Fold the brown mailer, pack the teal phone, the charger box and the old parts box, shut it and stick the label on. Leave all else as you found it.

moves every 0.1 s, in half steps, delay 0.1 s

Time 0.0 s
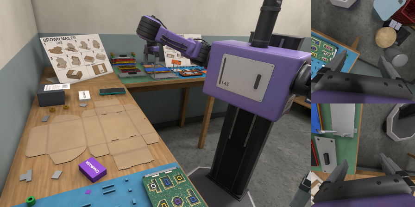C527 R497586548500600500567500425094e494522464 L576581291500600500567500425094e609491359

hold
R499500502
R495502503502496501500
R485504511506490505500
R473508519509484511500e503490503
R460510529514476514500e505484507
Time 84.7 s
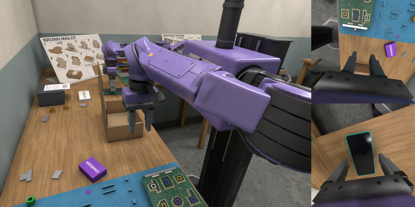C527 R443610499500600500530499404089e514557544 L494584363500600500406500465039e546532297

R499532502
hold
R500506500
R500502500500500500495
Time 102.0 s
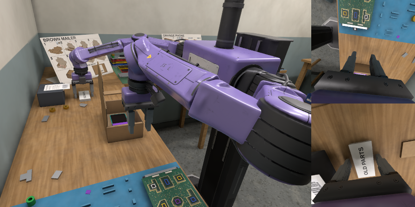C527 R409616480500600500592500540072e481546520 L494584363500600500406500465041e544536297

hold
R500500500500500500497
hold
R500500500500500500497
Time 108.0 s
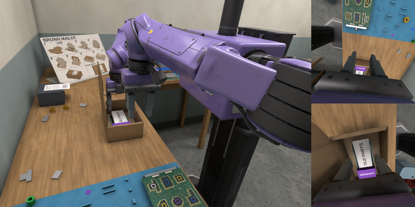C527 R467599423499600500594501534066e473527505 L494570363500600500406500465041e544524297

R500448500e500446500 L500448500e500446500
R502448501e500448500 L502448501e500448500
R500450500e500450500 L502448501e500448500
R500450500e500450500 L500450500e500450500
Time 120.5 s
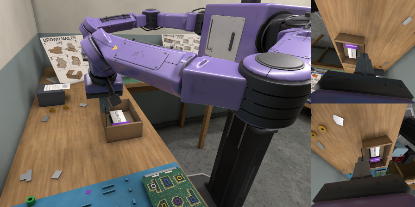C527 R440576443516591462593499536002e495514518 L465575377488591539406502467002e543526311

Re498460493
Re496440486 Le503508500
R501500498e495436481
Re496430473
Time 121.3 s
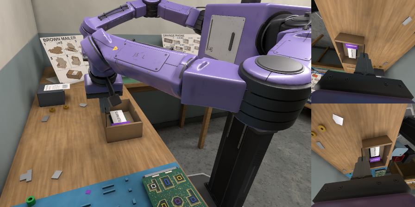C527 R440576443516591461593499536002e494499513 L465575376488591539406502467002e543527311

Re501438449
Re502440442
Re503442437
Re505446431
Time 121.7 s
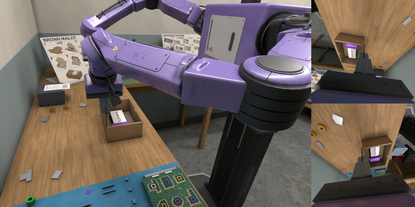C527 R440576443517591461593498536002e494489506 L465575376488591539406502467002e543527311

Re505452429
Re506456424
Re509462421
Re510466417
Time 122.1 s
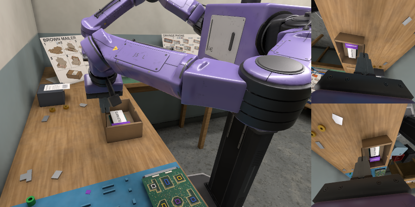C527 R440576443517590461593498536002e495481496 L465575376488591539406502467002e543527311

R501502498506506502500e514468428 L503500503500490500500
R510502501506528502500 L512500507500464500500
R522500502506556502500 L522498514497436500500
R534500503504582501500 L529498522497412500500e525482477
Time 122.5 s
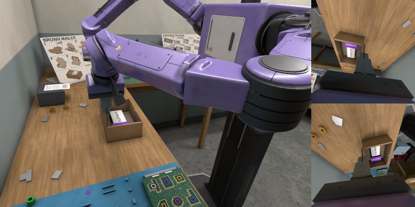C527 R440576444513591460596499529002e497476486 L466575377484591538409502458002e544526310

R543500499504598501500 L531498529497398500500e510480488
R546500495504606498500 L529498534498392499500e492480504
R546500489504608498500e562436448 L525498539498390499500e469474521
R544502482504610498500e562446429 L518500544498390499500e449472538
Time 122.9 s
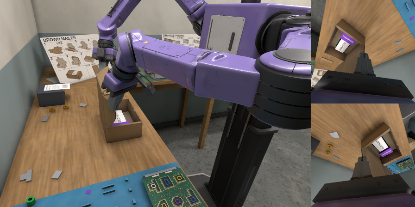C527 R446575444491591460597499475002e505465484 L471575381467592522446501416002e547523307

R541502477501610498500e563458409 L511500546500390500500e434470554
R537502471501610498500e568470385 L504500545500392500500e424466572
R534502469500606500500 L498500546500394503500e422464583
R533506470495598506500 L499504541499402510500e430466587
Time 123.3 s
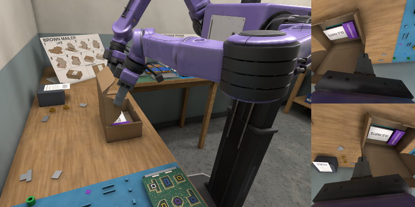C527 R452575440469592474564500424002e515458471 L473575388461592498504500400002e538519314

R533512476491582514500 L505508538497416519500e439472582
R533518489488556521500e472500555 L511514530494444529500e459482562
R531520500485532527500e430512621 L518518523491466532500e474492543
R530522507484516528500 L521520518489482535500e480498533
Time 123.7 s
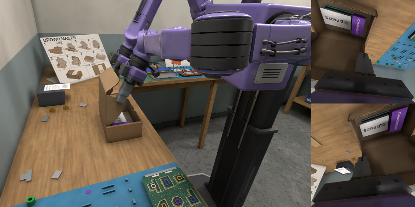C527 R457577436452587487526500403002e521456461 L474576393457587478546501411002e527514327

R526524509483510530500 L521522515488488537500e481502531
R523524506486506530500 L522522511489494535500e483504533
R520524504487504528500e450548526 L520522507489498532500e486508530
R517524504488500527500 L519522505489500532500
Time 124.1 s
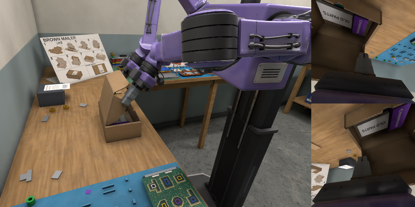C527 R461580438436575483521496402002e509462479 L477580396442576470551505414002e525513333

R518524507488500527500e461542481 L519522505488500529500
R516524509490498528500e470542454 L517524511488502529500e495558522
R519524508490498528500e478544430 L518524510487502531500e521636497
R521532510489496538500e473572399 L520532504482506537500e546684489
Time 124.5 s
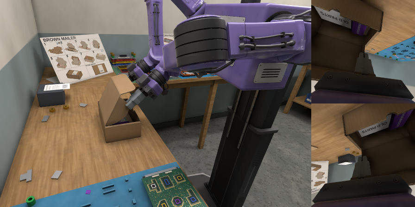C527 R464584439424562478523493403002e502469477 L480583397430563466549507413002e522516338

R521542510489490548500e467610381 L524540499474510546500e560686493
R518540510493486549500e474620384 L525540495471514544500e557638498
R515534510498484540500e483606415 L522534495473514535500e543586499
R509520508501488524500e492568454 L515520497480510520500e525544498
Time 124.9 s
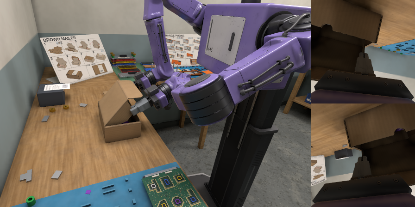C527 R466590441413539470530494405002e498483460 L484589397416541464542506410002e530543336

R506510505 L508510499488506511500e513520500
Le506510500
hold
hold
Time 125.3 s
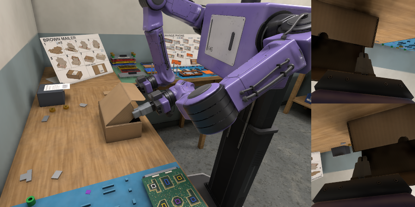C527 R467591441411532467534497406002e497492454 L485591397413534464539503408002e533548336

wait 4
R502498501
hold
hold
R502500501
L500500500
hold
R502500501501500498513
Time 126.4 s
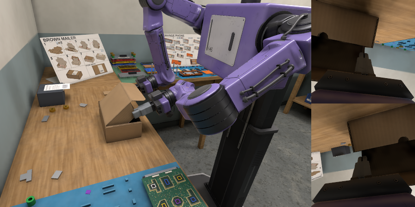C527 R467591441411532467534497406002e497492454 L485591397413534464539502408002e533548336

hold
hold
hold
hold
R509496502e499500504
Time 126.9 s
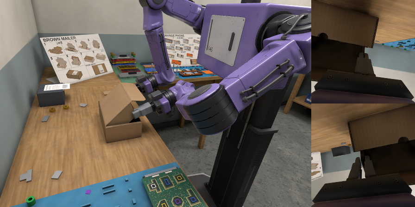C527 R467591442412533467534498406015e497492454 L485591397413534464539502408002e533549336

R520492507e498496506
R535486514e495498512
R543482520500502500500e497498510
R521484549499524502500
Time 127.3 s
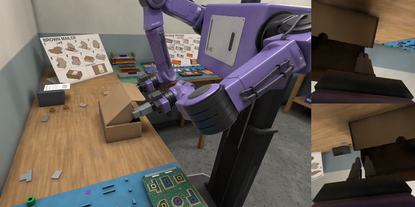C527 R470590443412533467534498406015e496491455 L485591397413534464539502408002e533549336

R488486579500548497497
R448486590504558480500
R423482576509552455503
R417470546511530437500
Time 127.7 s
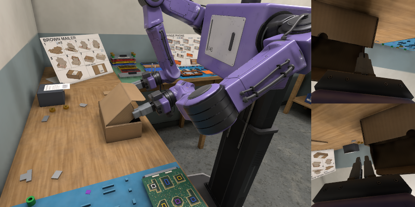C527 R470588452408535485515498401012e494489463 L485591397413534464539502408002e533549336

R429458510514506428507
R457448477515474432500
R486444457520444441509
R508446450523424451500
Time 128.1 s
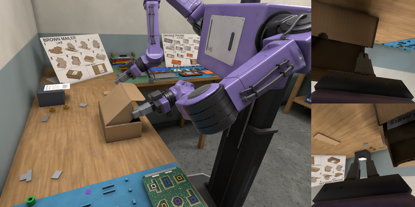C527 R458583458424566498506504400022e501470494 L485591397413534464539502408002e533549336

R521448453524414455509
R527450455525410458500
R529448456526410459510
R530450455526410459500
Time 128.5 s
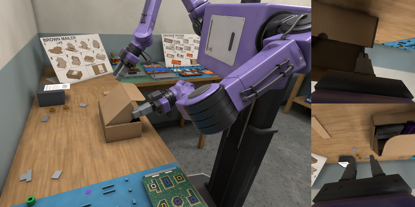C527 R460574450449584481549510414040e516456492 L485591397413533464539502408002e533549336

R532452456528410461509
R532462449529410459500
R533476442530410458509
R532494430530410458500e467536443
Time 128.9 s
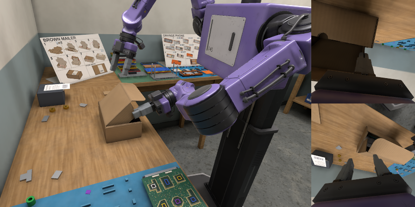C527 R464566442480595475586505450059e528450468 L485591397413534464539502408002e533549336

R530510424530410458508e443548460
R528520419529410459500e425562471
R526526420528410461507e419576466
R526540428524420465500e424582463
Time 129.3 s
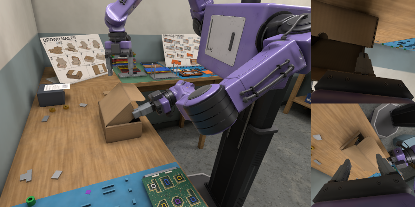C527 R469566430512599490599487497076e521457460 L485591397413534464539502408002e533549336

R529558438520436473503e430584465
R529572459513458482500e447572473
R527574481e461554488
R521556497503490497500e476532498
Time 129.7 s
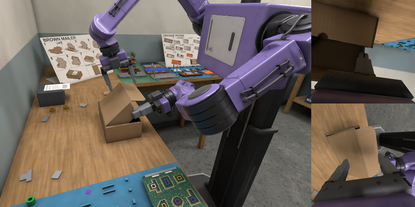C527 R473574419529595510589469532086e509470454 L485591397413534464539502408002e533549336

R512532502
hold
hold
hold
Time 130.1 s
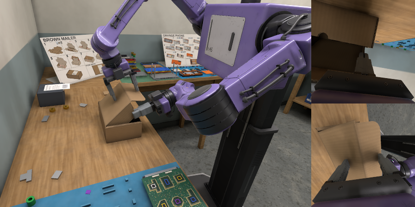C527 R476581419530594513587467536086e506474454 L485591397413534464539502408002e533549336

L500498500500500503513
hold
hold
L507498504
